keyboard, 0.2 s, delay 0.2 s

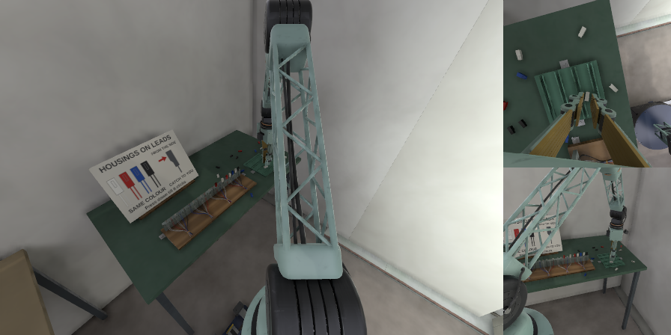R 90 758 962, 0 100 0, 47 0 -88, 19. Camera 820, 0 64 76, 100 0 0

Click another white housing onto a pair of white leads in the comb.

> f7
